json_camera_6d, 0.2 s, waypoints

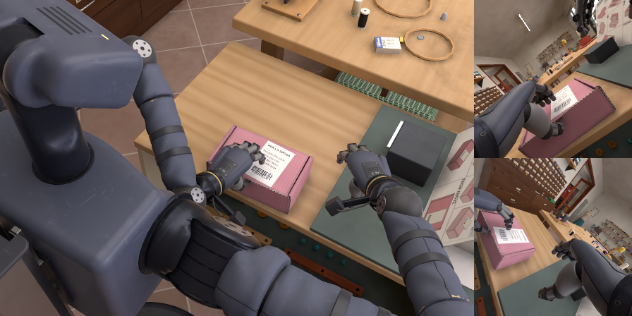R 230 48 1038, -6 32 95, -11 -94 31, 80, tips 15 -1 124, 21 94 125, 4 94 125, -13 95 122, -27 96 107. L 33 33 1147, 33 16 93, -52 85 3, 51, tips 15 -14 124, 21 -80 125, 4 -79 125, -13 -80 122, -27 -82 109. Base. Camera 1800, 3 -62 -78
{"right": {"position": [0.230, 0.048, 1.038], "rotation": [-0.992, 0.082, -0.094, -0.107, -0.945, 0.310], "gripper": 0.080, "thumb": [0.015, -0.001, 0.124], "index": [0.021, 0.094, 0.125], "middle": [0.004, 0.094, 0.125], "ring": [-0.013, 0.095, 0.122], "little": [-0.027, 0.096, 0.107]}, "left": {"position": [0.033, 0.033, 1.147], "rotation": [0.789, 0.495, -0.363, -0.520, 0.854, 0.034], "gripper": 0.051, "thumb": [0.015, -0.014, 0.124], "index": [0.021, -0.080, 0.125], "middle": [0.004, -0.079, 0.125], "ring": [-0.013, -0.080, 0.122], "little": [-0.027, -0.082, 0.109]}, "base": [0.000, 0.000, 0.000]}

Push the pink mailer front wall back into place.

{"right": {"position": [0.231, 0.048, 1.038], "rotation": [-0.992, 0.082, -0.094, -0.107, -0.945, 0.310], "gripper": 0.080, "thumb": [0.015, -0.001, 0.124], "index": [0.021, 0.095, 0.125], "middle": [0.004, 0.094, 0.125], "ring": [-0.012, 0.095, 0.122], "little": [-0.027, 0.096, 0.107]}, "left": {"position": [0.042, 0.020, 1.157], "rotation": [0.789, 0.495, -0.364, -0.520, 0.854, 0.036], "gripper": 0.050, "thumb": [0.015, -0.014, 0.124], "index": [0.021, -0.080, 0.125], "middle": [0.004, -0.079, 0.125], "ring": [-0.012, -0.080, 0.122], "little": [-0.027, -0.082, 0.109]}, "base": [0.000, 0.000, 0.000]}
